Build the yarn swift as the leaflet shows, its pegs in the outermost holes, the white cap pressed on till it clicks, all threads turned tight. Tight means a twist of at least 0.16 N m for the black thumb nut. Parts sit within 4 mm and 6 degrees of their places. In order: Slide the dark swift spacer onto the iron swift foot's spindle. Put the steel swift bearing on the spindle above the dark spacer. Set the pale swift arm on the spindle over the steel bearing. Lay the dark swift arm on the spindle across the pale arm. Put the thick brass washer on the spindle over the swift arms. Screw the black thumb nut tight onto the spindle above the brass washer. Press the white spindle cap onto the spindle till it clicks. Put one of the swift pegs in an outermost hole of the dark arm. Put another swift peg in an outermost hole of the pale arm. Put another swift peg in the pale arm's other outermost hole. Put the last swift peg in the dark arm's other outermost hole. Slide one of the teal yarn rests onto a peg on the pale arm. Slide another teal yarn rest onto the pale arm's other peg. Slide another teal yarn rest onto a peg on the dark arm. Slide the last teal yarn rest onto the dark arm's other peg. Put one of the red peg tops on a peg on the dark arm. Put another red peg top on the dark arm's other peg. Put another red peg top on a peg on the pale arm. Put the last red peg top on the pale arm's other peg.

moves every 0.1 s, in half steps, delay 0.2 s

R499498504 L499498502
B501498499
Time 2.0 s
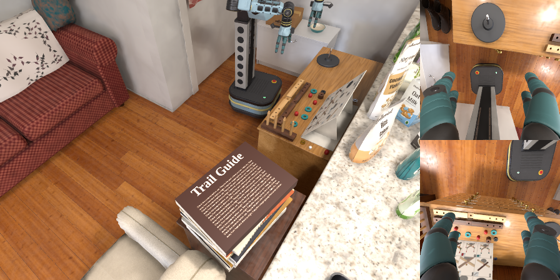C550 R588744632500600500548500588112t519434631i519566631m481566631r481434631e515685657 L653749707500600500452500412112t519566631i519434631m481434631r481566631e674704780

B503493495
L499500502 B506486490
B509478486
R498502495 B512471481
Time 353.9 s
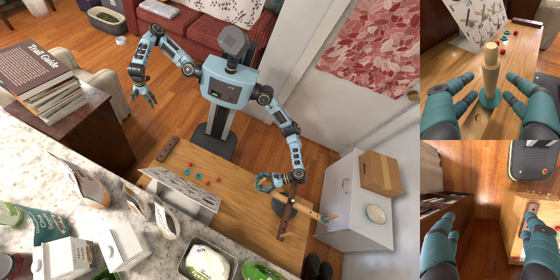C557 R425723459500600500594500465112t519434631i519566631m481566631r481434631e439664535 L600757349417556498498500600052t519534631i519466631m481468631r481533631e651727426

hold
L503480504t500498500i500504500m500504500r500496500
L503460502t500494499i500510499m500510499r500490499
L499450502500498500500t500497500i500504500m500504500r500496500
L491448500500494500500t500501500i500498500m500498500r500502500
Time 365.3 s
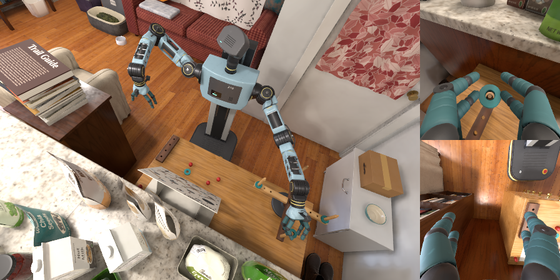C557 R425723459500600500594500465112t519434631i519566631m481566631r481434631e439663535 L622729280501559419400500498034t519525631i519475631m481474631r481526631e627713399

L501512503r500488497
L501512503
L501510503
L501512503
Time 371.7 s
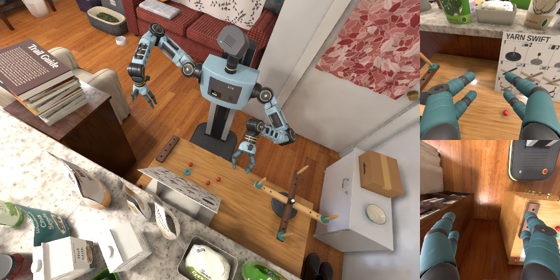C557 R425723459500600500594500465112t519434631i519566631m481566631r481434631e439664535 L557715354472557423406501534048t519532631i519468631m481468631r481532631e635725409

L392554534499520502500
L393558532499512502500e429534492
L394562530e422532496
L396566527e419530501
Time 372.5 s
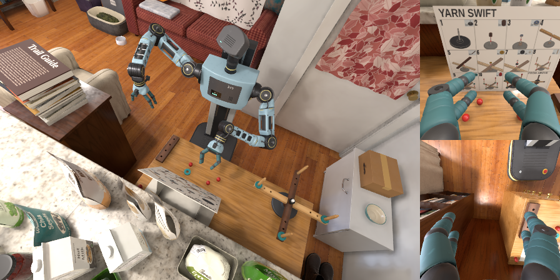C557 R425723459500600500594500465112t519434631i519566631m481566631r481434631e439663535 L518737366461556427412500548048t519532631i519468631m481468631r481532631e608737409

L424594526
L441594527e460524526
L460588523e476520523
L479574518
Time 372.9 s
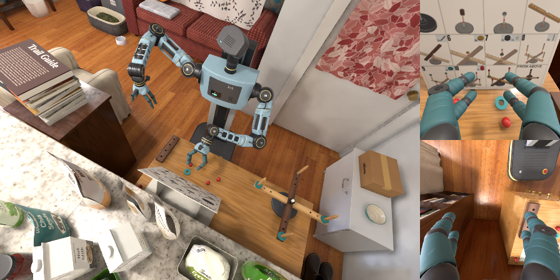C557 R425723459500600500594500465112t519434631i519566631m481566631r481434631e439664535 L502753371461556427412501548048t519532631i519468631m481468631r481532631e597742414

L492560514e497520526
L500536509e500516521
L502516505
hold
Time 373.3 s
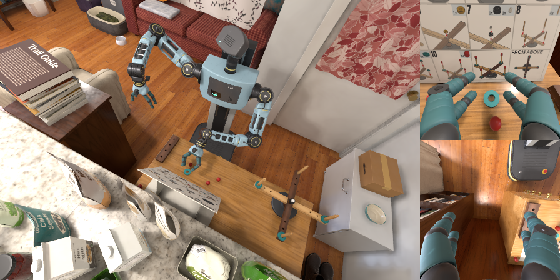C557 R425723459500600500594500465112t519434631i519566631m481566631r481434631e439664535 L498766374460556427412500548048t519532631i519468631m481468631r481532631e595746418

hold
hold
hold
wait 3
L503498499
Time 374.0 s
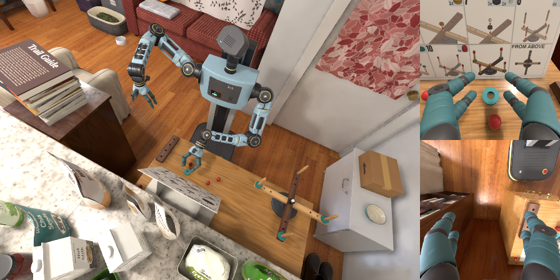C557 R425723459500600500594500465112t519434631i519566631m481566631r481434631e439664535 L498767374460556427412500548048t519532631i519468631m481468631r481532631e596746418

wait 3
L499518493
L493536487e492510514
L492544486e488516525
L494542490e491516525
L497536496
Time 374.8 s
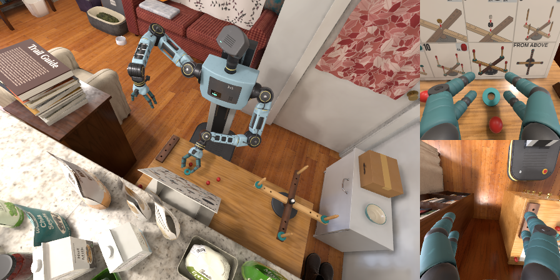C557 R425723459500600500594500465112t519434631i519566631m481566631r481434631e439664535 L497771372460556427412500548048t519532631i519468631m481468631r481532631e594748420

L501532498
L503520499
hold
hold
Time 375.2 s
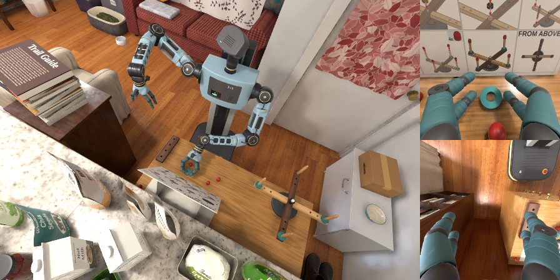C557 R425723459500600500594500465112t519434631i519566631m481566631r481434631e439664535 L496778371460556427412500548048t519532631i519468631m481468631r481532631e594749423

hold
Lm500499500
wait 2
Lt500495500i500505500m500505500r500495500
hold
Lt500495500i500505500
Lt500497500i500504500m500505500r500496500
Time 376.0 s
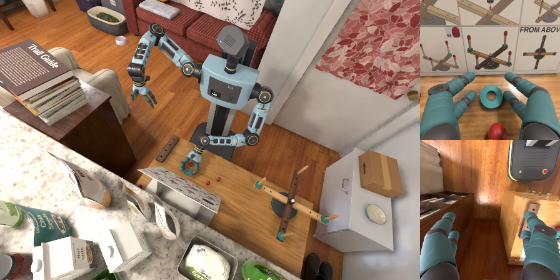C557 R425723460500600500594500465112t519434631i519566631m481566631r481434631e439664535 L496778371460556427412500548044t519530631i519470631m481469631r481530631e594749423

Lt500497499i500505499m500505499r500496499
Lt500493498i500511498m500512498r500489498
L502492501t500489497i500516495m500518495r500484496
L502478501r500484496
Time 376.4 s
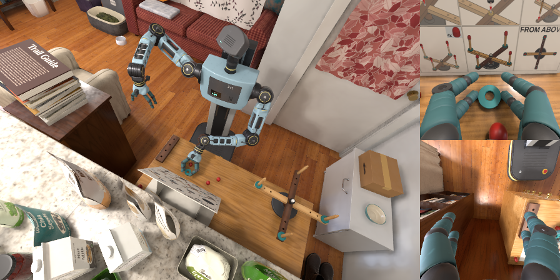C557 R425723459500600500594500465112t519434631i519566631m481566631r481434631e439664535 L496778371460556427412500548034t519525630i519475631m481472631r481526630e594749423

L503460499t500506502i500493502m500502500r500500501
L507444499t500509503
L521430496500498500500m500502501e511488481
L538418489500496500500e521484475
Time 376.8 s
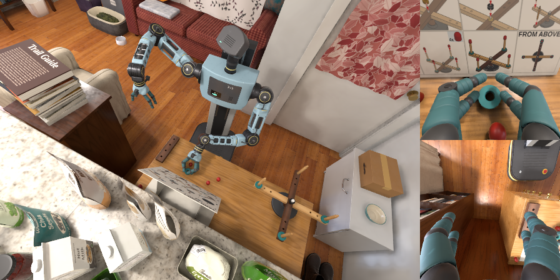C557 R425723459500600500594500465112t519434631i519566631m481566631r481434631e439664535 L496774371460556427412500548022t519521630i519483629m481473631r481527631e594749422

L559410480500492500500r500497500e531484474
L576408474500490500500m500503500e541484475
L590410470500488500500i500499500r500496500e549482477
L596414467500488500500m500504499r500496499e556480478
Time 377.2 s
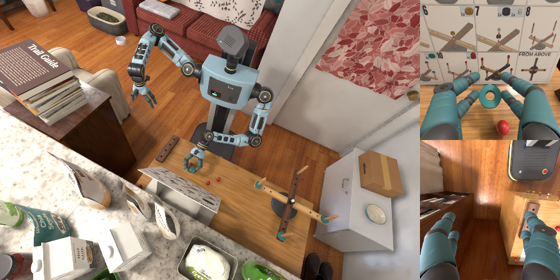C557 R425723459500600500594500465112t519434631i519566631m481566631r481434631e439664535 L504759369462556426411500546034t519525631i519475631m481473632r481527632e600746418

L602420465500488500500e559478480
L606424463500488500500r500495499e562478484
L609428465498488499500m500504499e564476488
L611430466498488499500r500495499e565472490
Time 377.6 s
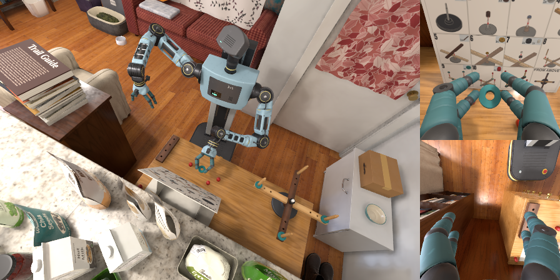C557 R425723459500600500594500465112t519434631i519566631m481566631r481434631e439664535 L521744363467556424408499540034t519525631i519475631m481473632r481527632e611742414

L613434467500488500500m500505499e567470494
L614436465500488500500m500505498r500495499e568468497
L615438466500488500500r500494498e570466502
L618440470499488497500m500505498e571464508
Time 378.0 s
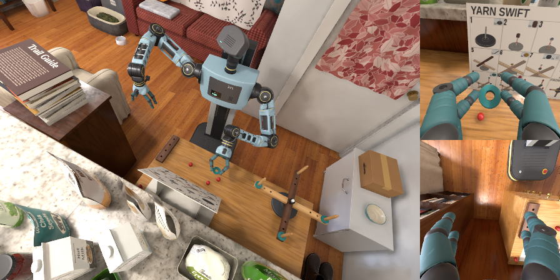C557 R425723459500600500594500465112t519434631i519566631m481566631r481434631e439664535 L540732356472556422406499534034t519525631i519475631m481473632r481527632e623737413

L620444471499488497500m500506499e573462513
L620446473500488500500m500506499e574462519
L621448476500488500500r500494499e575460526
L624452480500488500500m500507499
